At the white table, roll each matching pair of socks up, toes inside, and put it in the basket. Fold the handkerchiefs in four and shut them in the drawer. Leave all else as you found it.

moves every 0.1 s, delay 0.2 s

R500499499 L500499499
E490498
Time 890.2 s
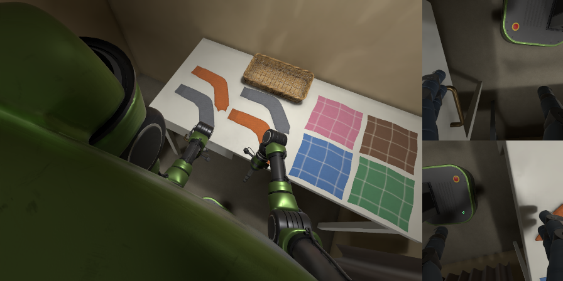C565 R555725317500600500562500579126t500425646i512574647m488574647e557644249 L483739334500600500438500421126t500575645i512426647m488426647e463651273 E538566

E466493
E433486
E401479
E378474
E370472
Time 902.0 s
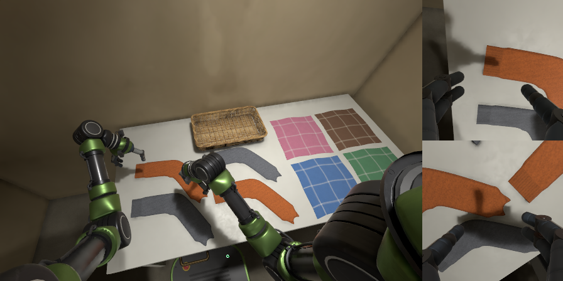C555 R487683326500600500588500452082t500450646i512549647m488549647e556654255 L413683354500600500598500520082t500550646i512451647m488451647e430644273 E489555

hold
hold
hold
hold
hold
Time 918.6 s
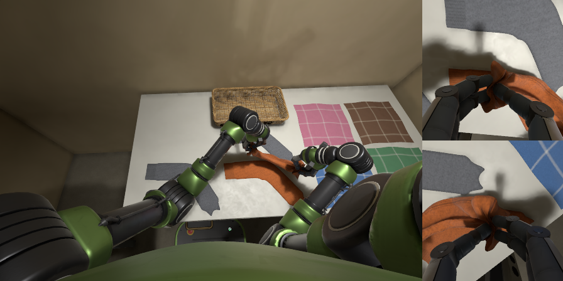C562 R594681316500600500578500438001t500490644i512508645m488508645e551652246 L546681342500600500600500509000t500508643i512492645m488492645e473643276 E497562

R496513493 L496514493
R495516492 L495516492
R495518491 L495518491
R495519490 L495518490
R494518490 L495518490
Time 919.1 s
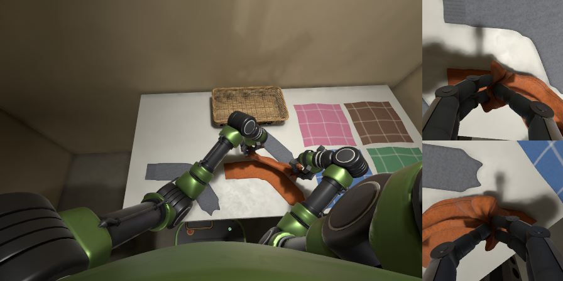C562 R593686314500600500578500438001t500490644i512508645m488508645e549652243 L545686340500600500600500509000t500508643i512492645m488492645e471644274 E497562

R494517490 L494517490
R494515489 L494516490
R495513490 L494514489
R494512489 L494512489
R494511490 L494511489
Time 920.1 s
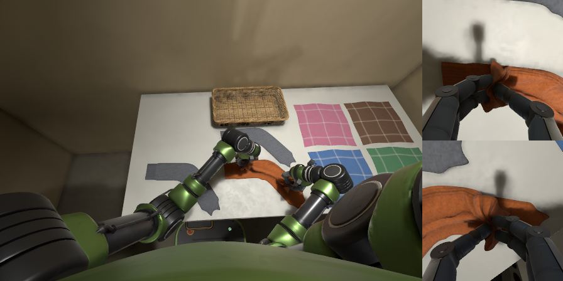C562 R589700306500600500578500438001t500490644i512508645m488508645e540650236 L541700331500600500600500509000t500508643i512492645m488492645e465648266 E497562

R496508491 L495509491
R496507492 L496507493
R496506494 L496506494
R497504496 L497504495
R498502497 L498503496
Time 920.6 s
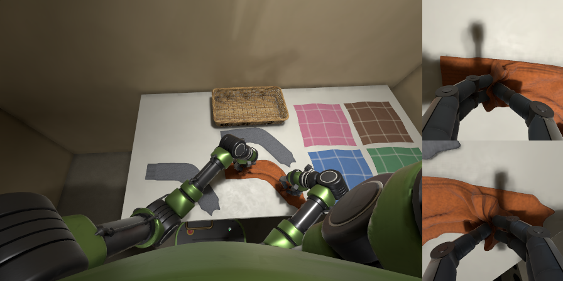C562 R587704302500600500578500438001t500490644i512508645m488508645e537649233 L539704328500600500600500509000t500508643i512492645m488492645e463649263 E497562

R499501497
hold
hold
hold
R499501499 L499500499
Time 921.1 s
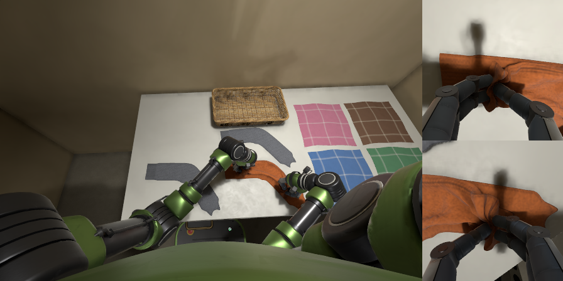C562 R586706301500600500578500438001t500490644i512508645m488508645e536648233 L538706327500600500600500509000t500508643i512492645m488492645e462650262 E497562

L499502499
R499502499
R500502499 L500502499
L500501499
hold
hold
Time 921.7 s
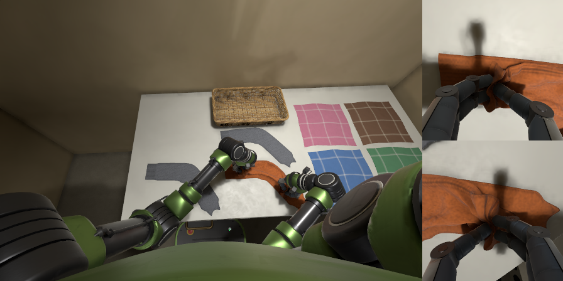C562 R586707301500600500578500438001t500490644i512508645m488508645e536648233 L538707327500600500600500509000t500508643i512492645m488492645e462650262 E497562

hold
Rt500509496i500494497m500494498 Lt500492497i500506498m500506498
Rt500502499i500500499m500500499 L499500499t500499500i500500499m500501500
Rt500496501i500505501m500505501 Lt500506502i500495501m500495501
Rt500494502i500506502m500507502 Lt500507502i500494501m500493501
Rt500494502i500506502m500507502 L499499499t500508502i500494501m500493501
Rt500495501 Lt500505501i500496501
R500500498t500496500i500504500m500503500 L498499499t500504501i500496501m500496501
R501500498t500498500i500502500 L497499499t500502500
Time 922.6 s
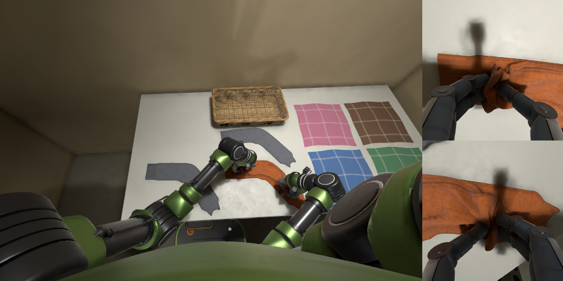C562 R586707301500600500578500438013t500484645i512514647m488515647e536648233 L538707327500600500600500509012t500516645i512486646m488486646e462650262 E497562

R502500497t500496500i500504500m500504500 L496499499t500503500i500496500m500496500
R502499497t500498500i500502500m500502500 L496499499t500501500i500498500m500499500
R502499497t500495500i500505500m500505500 L496500499t500505500i500495500m500495500
R502499497t500499500i500502500m500502500 L496500499t500502500i500498500m500498500
R502499497t500495500i500506500m500505500 L496500499t500506500i500494500m500494500
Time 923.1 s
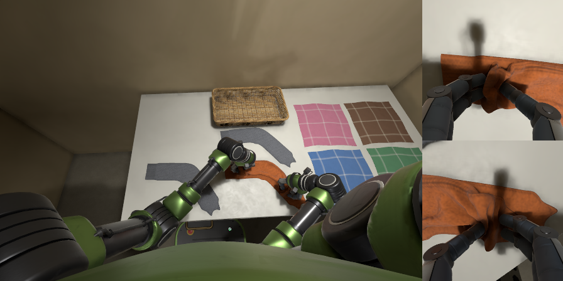C562 R587707301500600500578500438021t500480645i512518647m488519647e536648233 L537707327500600500600500509020t500519645i512482647m488482647e461650261 E497562

R502499497t500498500i500502500m500502500 L496499498t500501500i500498500m500498500
R502499497t500494500i500506500m500506500 L496499498t500506500i500494500m500494500
R503499497t500498500i500502500m500502500 L496500498t500501500i500499500m500498500
R503500497t500494500i500506500m500506500 L496500499t500506500i500494500m500494500
R502500497t500499500i500502500m500502500 L496499499t500501500i500499500m500498500
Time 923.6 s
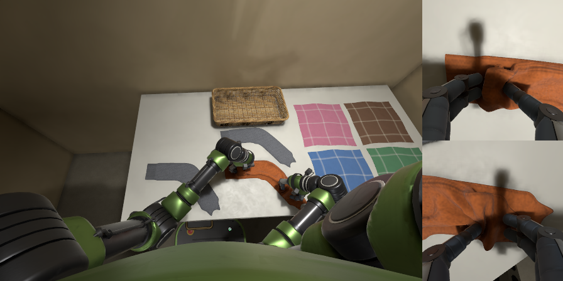C562 R588707300500600500578500438032t500474645i512524647m488524647e535648234 L536707326500600500600500509032t500525646i512476647m488476647e460650261 E497562

R502500497t500494500i500506500m500506500 L496499499t500506500i500493500m500494500
R502499497t500499500i500502500m500502500 L496499499t500501500i500499500m500499500
R502499497t500494500i500507500m500506500 L496499499t500507500i500493500m500493500
R502499496t500499500i500502500m500502500 L496499499t500501500i500499500m500499500
R502499496t500493500i500507500m500506500 L496500498t500507500i500493500m500493500
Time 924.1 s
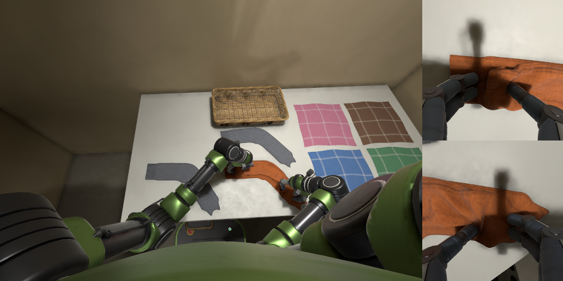C562 R590707299500600500578500438042t500470645i512529647m488529647e535649235 L534707326500600500600500509041t500530646i512471647m488471647e459650260 E497562

R502499497t500498500i500501500m500502500 L496500498t500501500i500499500m500499500
R502499497t500493500i500507500m500507500 L496500499t500507500i500493500m500493500
R502500497t500499500i500502500m500502500 L496499499t500501500i500499500m500499500
R502500497t500494500i500507500m500507500 L496499499t500507500i500493500m500493500
R502500497t500495500 L496499499
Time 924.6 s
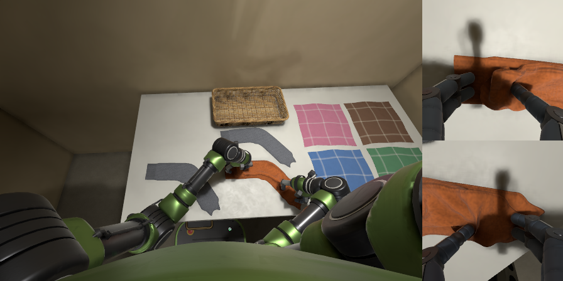C562 R591707298500600500578500438055t500463645i512535647m488535647e535649235 L532707326500600500600500509054t500536646i512465647m488465647e458650259 E497562

Lm500495500
R501499498 L498500499
hold
hold
hold
